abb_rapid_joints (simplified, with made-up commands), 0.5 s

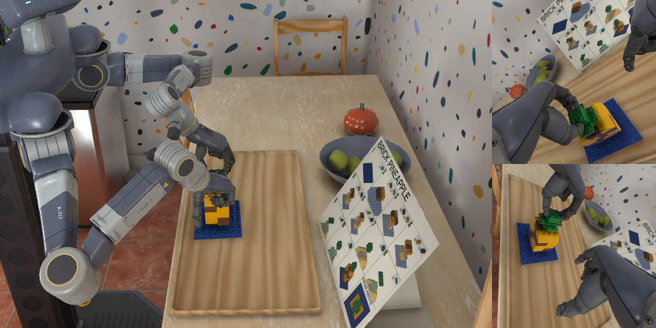R joints 66 64 -72 115 78 -79 -9, 424 -177 906, 0 0 -100, 64 77 0, 58, tips 15 -3 125, 15 97 125, 6 44 74, -10 40 66, -22 39 60. L joints 14 82 -86 112 46 -102 94, 423 -5 905, 2 -1 -100, -100 -5 -2, 25, tips 14 -27 124, 23 -67 126, 6 -68 125, -10 -43 56, -22 -42 51. Torso joints 494. Base. Camera 512 -1270 1734, 0 84 -54, 100 -1 -2
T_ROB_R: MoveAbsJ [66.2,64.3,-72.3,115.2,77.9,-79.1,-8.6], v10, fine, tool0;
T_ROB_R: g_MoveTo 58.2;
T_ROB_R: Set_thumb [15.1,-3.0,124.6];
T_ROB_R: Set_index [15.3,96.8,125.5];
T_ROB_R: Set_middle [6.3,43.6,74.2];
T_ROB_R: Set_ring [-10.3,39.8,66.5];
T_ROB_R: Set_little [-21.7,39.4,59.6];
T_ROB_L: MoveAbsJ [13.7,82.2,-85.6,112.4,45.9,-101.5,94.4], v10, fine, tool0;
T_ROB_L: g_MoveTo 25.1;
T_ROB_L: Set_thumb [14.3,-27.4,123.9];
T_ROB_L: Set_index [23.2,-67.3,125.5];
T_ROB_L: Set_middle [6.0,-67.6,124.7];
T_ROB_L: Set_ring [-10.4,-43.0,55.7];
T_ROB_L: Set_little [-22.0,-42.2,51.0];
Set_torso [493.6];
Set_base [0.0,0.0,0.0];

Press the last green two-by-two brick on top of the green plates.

T_ROB_R: MoveAbsJ [65.9,64.4,-72.2,114.8,77.9,-79.1,-8.7], v10, fine, tool0;
T_ROB_R: g_MoveTo 58.3;
T_ROB_R: Set_thumb [14.9,-3.0,124.5];
T_ROB_R: Set_index [15.5,96.5,124.9];
T_ROB_R: Set_middle [6.3,43.2,74.1];
T_ROB_R: Set_ring [-10.3,39.8,66.4];
T_ROB_R: Set_little [-21.4,39.4,59.7];
T_ROB_L: MoveAbsJ [14.0,80.8,-87.2,112.1,44.3,-100.5,94.5], v20, fine, tool0;
T_ROB_L: g_MoveTo 10.5;
T_ROB_L: Set_thumb [19.9,-64.8,106.5];
T_ROB_L: Set_index [21.0,-45.1,117.6];
T_ROB_L: Set_middle [5.3,-49.3,116.9];
T_ROB_L: Set_ring [-10.6,-43.4,55.4];
T_ROB_L: Set_little [-21.4,-41.3,50.9];
